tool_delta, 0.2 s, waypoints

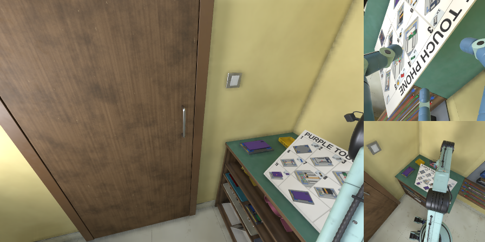R 632 330 352, 0 100 0, 97 0 25, 91, tips 0 -41 146, 52 30 146, -52 30 146. Base. Head -33 29. Camera 620, 0 48 88, 100 0 0

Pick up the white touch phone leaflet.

R500499500500500499501t500500500i501500500m499500500 B499500500
